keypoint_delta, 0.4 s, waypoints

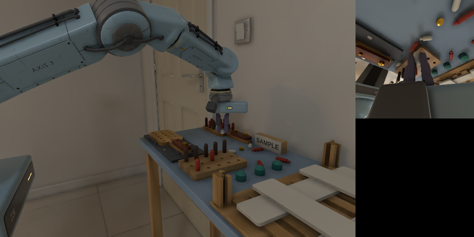R 125 197 675, 1 100 0, 97 -1 -23, 10. Base. Camera 278, -1 23 97, 100 4 0

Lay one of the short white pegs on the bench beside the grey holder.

R474521520508499491489499508 B500500500
